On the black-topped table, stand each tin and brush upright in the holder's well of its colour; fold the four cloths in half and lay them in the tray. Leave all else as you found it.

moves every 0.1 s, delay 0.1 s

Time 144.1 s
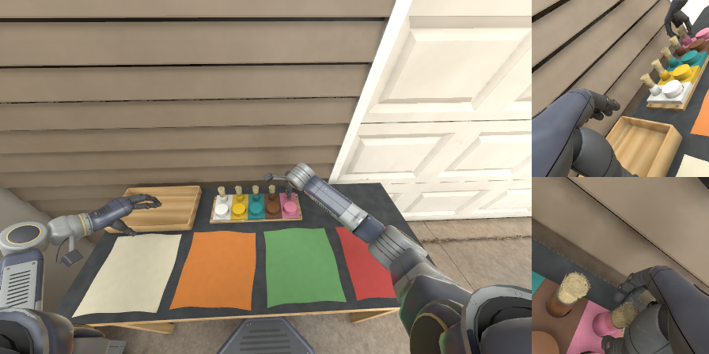C545 R527650373500600500504500600045t515517625i524577625m507577626r490541562l479539557e584610292 L403630326525591534445542428096t515512623i521394624m504394625r487393622l472396602e403617225

Rl500500502
hold
Rr500500502
hold
Rr500500502
hold
Lr500502500
Li501500500m501500500r500520501l501508504
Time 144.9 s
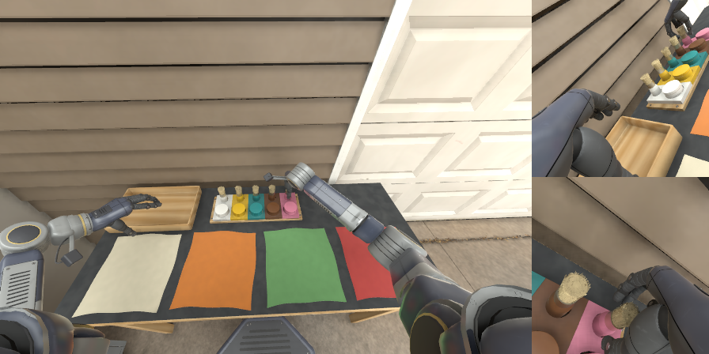C545 R527650373500600500504500600046t515516625i524577625m507577626r490541566l478539559e584610292 L403630326526591534445542428096t515512623i521394624m504394625r487393622l472396602e403617225

Rr500499500 Li502500500r501551487l503537506
Li502500500m502500500r502562458l507561486
Lr502542447l506554460
Lr502516462l505527456
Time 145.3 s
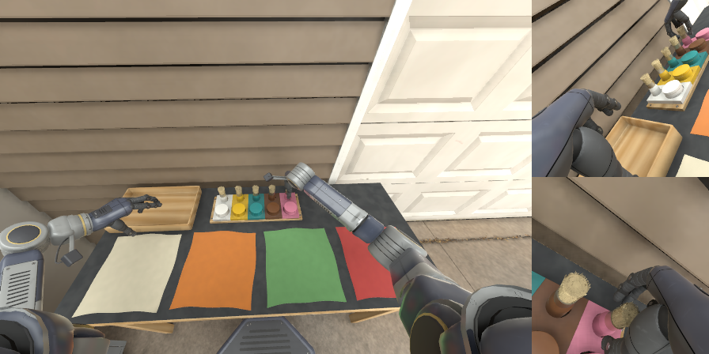C545 R527650373500600500504500600046t515516625i524577625m507577626r490540566l479539559e584610292 L403630326525591534445542428096t515512623i523395624m506394625r489455595l476448600e403617225

Lr501502486l501504474
Lr500500498l500500491
R501498499 L502499499t500496501i501507501m500504500r500499496l500499494
R501494499 L509500499499499500500t500488501i501515501m500512500
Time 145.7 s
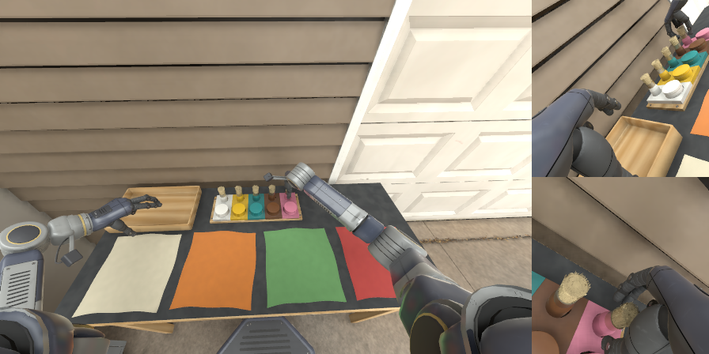C545 R527650373500600500504500600046t515516625i524577625m507577626r490540566l479539559e584610292 L403630326525591534445542428096t515512623i523395624m506394625r490460570l479461563e403617225

R501489499 L517501500498498500500t500489501i500514501m500512500
R501485499e502492506 L526502500498497501500t500487500i500511500m500512500
R501481499 L533503500497497502500t500488500i500511500m500512500
R501476499 L540504500496496502500t500487500i500511500m500512500e526518503
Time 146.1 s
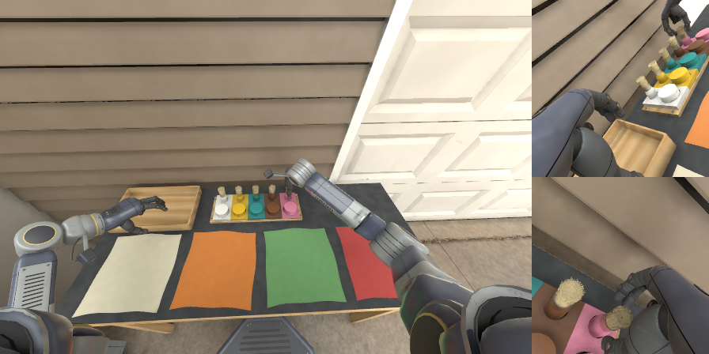C545 R527645373500600500504500600046t515516625i524577625m507577626r490540566l479539559e584608293 L411631326524592532447540425072t515498624i524412626m506408625r490460566l479461559e407619224

R501474498 L545504501496495501500t500488500i500505500m500512500e540526511
R506475494500498500500 L547504501496495501500t500496500i500505500m500505500e549527516
R513478488500497500500 L547505501496495502500t500497500m500504500e553524517
R520487482500496500500 L547505501496495502500i500502500e554518516
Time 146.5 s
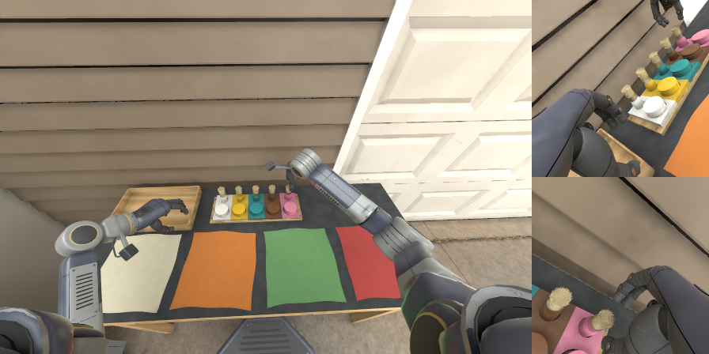C545 R529635371500600500502500600046t515516625i524577625m507577626r490540566l479539559e586605295 L430633327520594527452534419050t515486624i524421626m506420625r490460566l479461559e423629228

R524496478499496500500 L547505500495495502500t500490499i499505499m500506499r500500498l500500499
R525501477499495500500 L547505500495495502500t500498500i500502500m500501500r500501500l500501500
R524502477500495500500 L546506500495495502500i500499500r500500501
R524503477500495500500 L546506500496495502500i500498500r500500501
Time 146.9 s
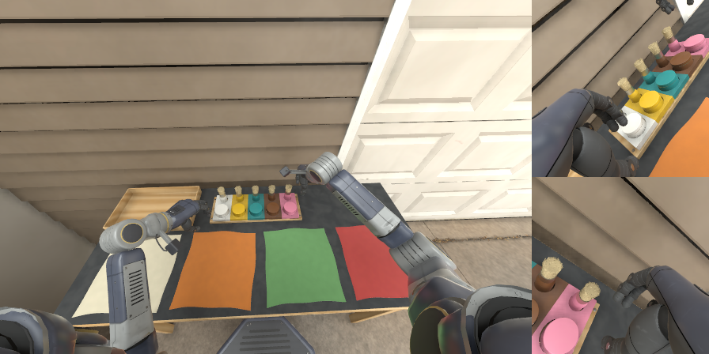C545 R539633362500600500496500600046t515516625i524577625m507577626r490540566l479539559e594607287 L451636327515596522458526413042t515481624i523425625m506424625r490460565l478461559e443635233

R524504477500495500500e517508471 L546506501496495502500
R524505477499495500500 L546505501496495502500
R524507478499496500500 L545506501495495502500e472500506
R523508479500496501500 L544506500495495501500e451497520
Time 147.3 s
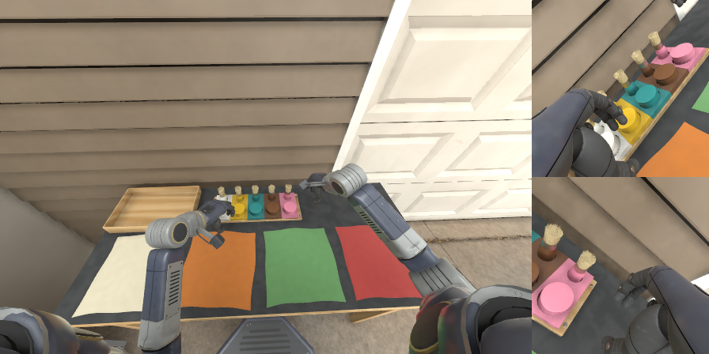C545 R549635353500600500488500599046t515516625i524577625m507577626r490540566l479539559e601612274 L471639328511598516464519409045t515483624i523423625m506423625r490460566l478461559e452636232

R522509479500496501500 L544505501496495501500e451494534
R523510479499497500500 L544505501496495501500e466491545
R524510479499497500500 L547505501496495501500e483489552
R524510479499496501500 L548505501496494501500e497488553
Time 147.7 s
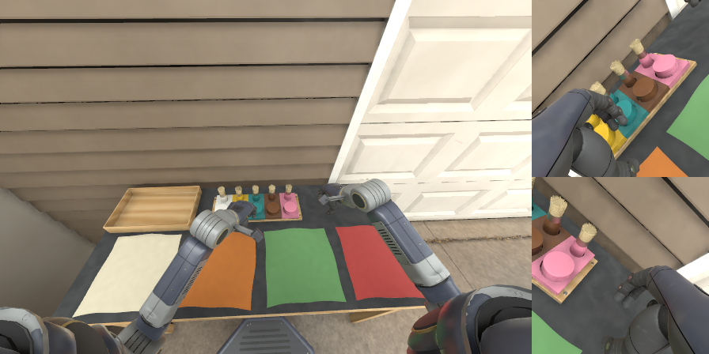C545 R561640343498600500482500598046t515516625i524577625m507577626r490540566l479539559e604617254 L493642329507599509472511405045t515483624i523423625m506423625r490460566l478461559e432632252

R523509479500496501500 L548505501496495501500e508487552
R520508481500497501500 L546505500496495500500e517486548
R517507483500497500500 L544504500496495500500
R514506486499497500500 L538504500497496501500
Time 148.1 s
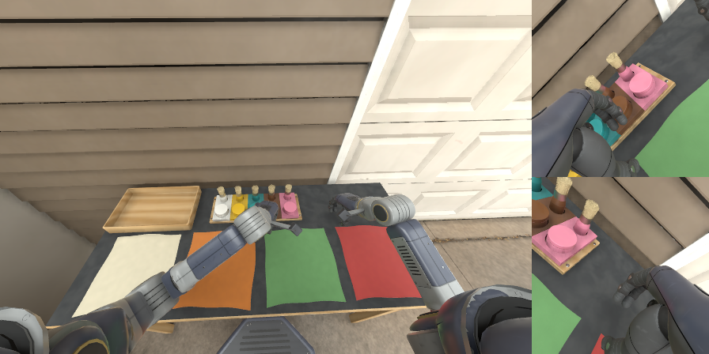C545 R569643336497600500478499598046t515516625i524577625m507577626r490540566l479539559e603618243 L510644330505600504479505402045t515483624i523423625m506423625r490460566l478461559e436627269

R512505488 L532504499497497501500
R510504490500499500500 L523503499498498500500
R506502493500499500500 L516501500499498500500
R502501496 L508500499
